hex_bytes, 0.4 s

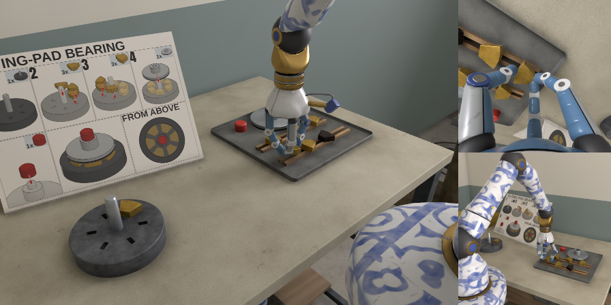R 112 435 712, 0 100 -1, -77 0 -63, 18, tips 0 -39 146, 6 2 147, -5 2 147. Base. Camera 479, -1 53 85, 100 3 0

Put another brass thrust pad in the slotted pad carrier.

7A8AAD50B7FE7F74EAD81800800800800800800800800800800800800
